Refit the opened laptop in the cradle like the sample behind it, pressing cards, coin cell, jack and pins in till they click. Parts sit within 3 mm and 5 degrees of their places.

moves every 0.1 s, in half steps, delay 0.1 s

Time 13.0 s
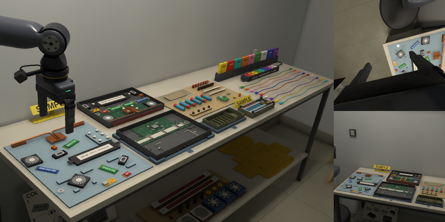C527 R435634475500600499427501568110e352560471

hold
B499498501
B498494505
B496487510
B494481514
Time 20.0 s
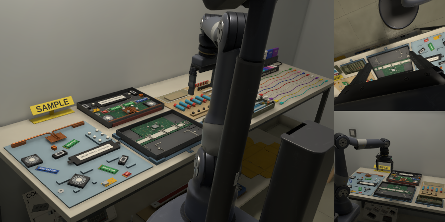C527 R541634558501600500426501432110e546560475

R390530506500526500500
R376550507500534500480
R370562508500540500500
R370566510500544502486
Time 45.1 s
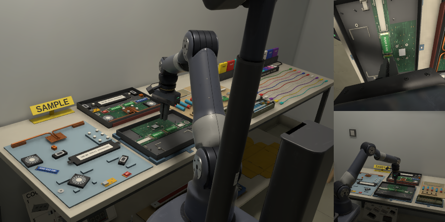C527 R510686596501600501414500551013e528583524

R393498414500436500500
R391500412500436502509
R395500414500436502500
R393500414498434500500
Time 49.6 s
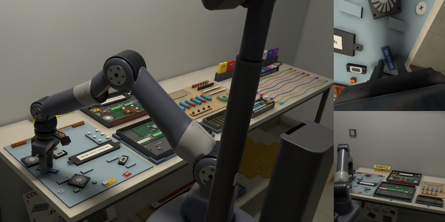C527 R415705523500600500480500402034e478598495

hold
hold
hold
hold
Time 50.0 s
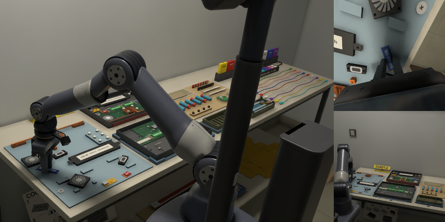C527 R415706523500600500480500402020e478598495

hold
R502500500500500500490
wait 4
R504490500
R502478500
R502456500
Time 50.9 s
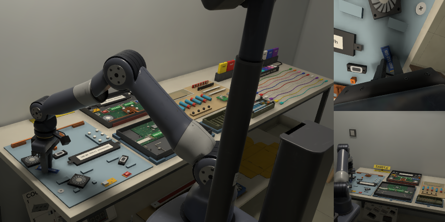C527 R415704523500600500480500402020e479597494

R504440500
R513434507500498500500
R525436518500494500500
R553452536500488500500
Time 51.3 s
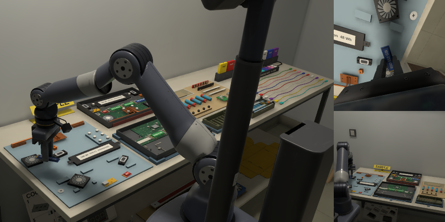C527 R419689525500600500484500401020e485590494

R578470552500482500500
R597484567500474500500
R608492572500464500500
R608498574500458500500
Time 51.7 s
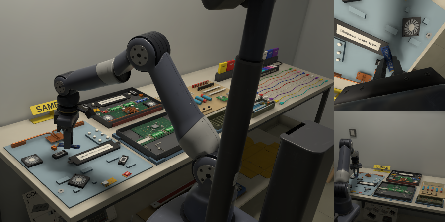C527 R437686538499600500502500400020e497582498

R608498576500454500500
R608498574500454498500
R610498574502454498500
R608500574502454500500
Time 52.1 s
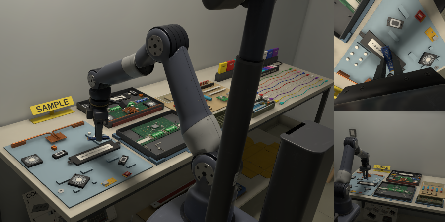C527 R464686556500600500540500408020e508578505

R606500572500454500500
R606498572500458500500
R604498570502464498500
R593504563502472498500
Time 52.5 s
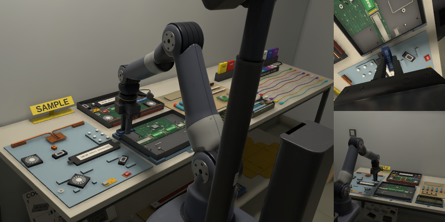C527 R484686570500600499563500422020e519577512

R576510552502480500500
R547522533502488500500
R523532516
R508534505
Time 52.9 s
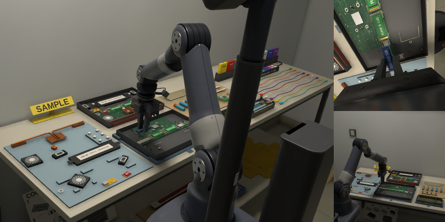C527 R496691578500600500571500429020e523580518

R502530502500500500500
R502522498
R502514498
R500508498
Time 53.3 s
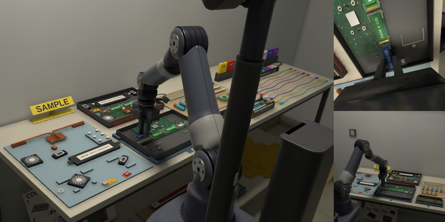C527 R496697578501600500571500429020e522582520

R500504498
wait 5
R500500498
hold
hold
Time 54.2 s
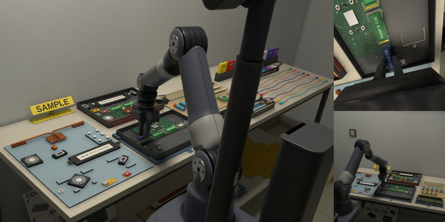C527 R496697578501600500571500429020e521582520

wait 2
R500504500
R500508500
R500510500
R502510498
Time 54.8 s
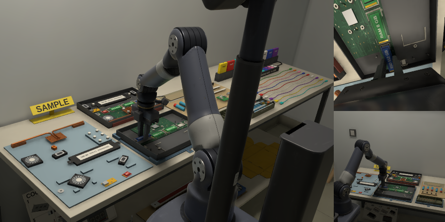C527 R496699578501600500571499429020e521583521

R502508498
R502508498
R502510500
R502508500
